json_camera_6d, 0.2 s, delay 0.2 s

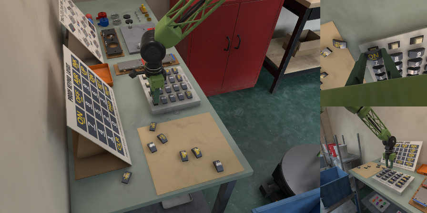R -22 -35 1037, 1 71 70, -29 -67 68, 40. Base. Camera 1613, 0 -71 -70
{"arm": {"position": [-0.022, -0.035, 1.037], "rotation": [-0.958, 0.207, -0.199, -0.287, -0.673, 0.682], "gripper": 0.040}, "base": [0.000, 0.000, 0.000]}

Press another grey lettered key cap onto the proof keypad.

{"arm": {"position": [-0.022, -0.031, 1.040], "rotation": [-0.958, 0.205, -0.200, -0.286, -0.675, 0.680], "gripper": 0.030}, "base": [0.000, 0.000, 0.000]}
